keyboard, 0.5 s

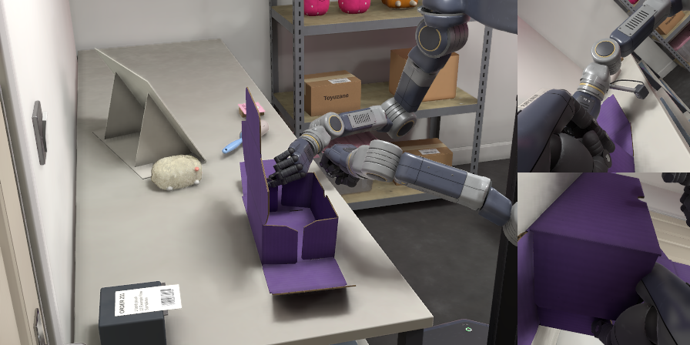R 1 713 1507, -88 37 -28, 23 -18 -96, 0, tips 15 41 123, 17 52 124, 7 45 63, -10 43 56, -22 42 51. L 160 687 1455, -27 87 41, 18 47 -87, 0, tips 21 -44 80, 17 -49 125, 6 -44 74, -10 -40 66, -22 -38 60. Base. Camera 792, -1 41 91, 100 3 0

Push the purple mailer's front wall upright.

L> d27 r41 s98 q2 l3 index 0 3 -1
